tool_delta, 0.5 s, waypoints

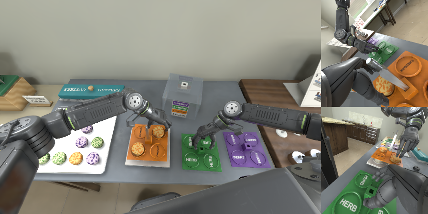R 186 596 227, -3 88 -47, -100 0 6, 53, tips 12 6 104, 20 72 106, 6 72 105, -9 34 55, -18 34 49. L -8 555 297, 0 100 1, -100 0 10, 66, tips 13 6 104, 20 -73 106, 5 -74 106, -9 -34 52, -18 -34 47. Base. Camera 655, 0 80 60, 100 0 0

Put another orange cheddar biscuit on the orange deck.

R500500500500500500500t500500500i500500500m500500500r500500500l500500500 L466704496500501429509t500499500i500490500m500491500r500500503l500500501 B500500500
